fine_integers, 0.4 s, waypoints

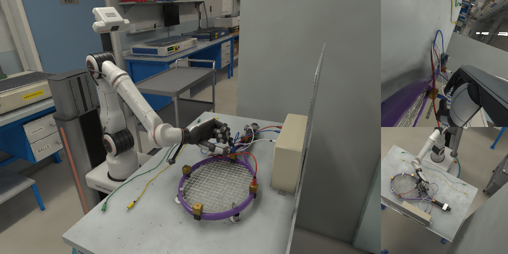R 596 85 94, 95 13 -29, -13 99 3, 9, tips 24 45 155, 25 89 157, 9 62 105, -14 57 94, -30 56 84. Base. Camera 870 -755 619, -43 79 -44, 89 46 -5
59580,8467,9420,-983,18640,1213,907,2445,4474,15500,2475,8856,15659,905,6167,10514,-1397,5700,9387,-3023,5622,8355,0,0,0

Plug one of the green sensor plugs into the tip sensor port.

53938,4160,12155,-1892,18601,1631,887,2417,4410,15554,2438,8789,15640,897,6192,10554,-1408,5739,9347,-3034,5521,8493,19,0,-1
